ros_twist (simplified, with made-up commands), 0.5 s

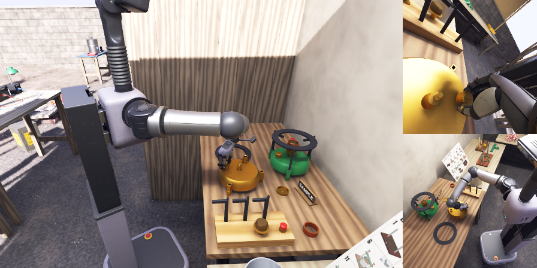R 396 -196 90, 0 0 -100, -96 -28 0, 24, tips 12 20 104, 20 57 105, 6 57 105, -8 36 47. Base. Camera -122 -831 697, 46 75 -48, 85 -53 -1

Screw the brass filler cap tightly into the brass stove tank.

twist: {linear: {x: 0.001, y: 0.001, z: 0.000}, angular: {x: -0.01, y: -0.01, z: -2.04}}
gripper: {position: 0.009}
thumb: {thumb_x: 0.000, thumb_y: 0.000, thumb_z: 0.000}
index: {index_x: 0.000, index_y: 0.000, index_z: 0.000}
middle: {middle_x: 0.000, middle_y: 0.000, middle_z: 0.000}
ring: {ring_x: 0.000, ring_y: 0.002, ring_z: -0.001}
cmd_vel: {linear: {x: 0.000, y: 0.000}, angular: {z: 0.000}}
